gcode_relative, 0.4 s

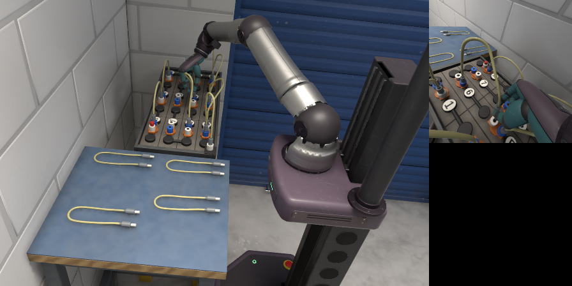R 422 -472 94, -16 27 -95, 92 40 -4, 2, tips 15 35 124, 16 59 125, 6 45 63, -10 42 56, -22 42 51. Base. Camera 332 763 792, -2 -79 -61, -100 -5 9

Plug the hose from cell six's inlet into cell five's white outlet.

G91 G1 X-4.2 Y-7.5 Z-8.5 A-0.1 B-1.4 C3.3 S0.0
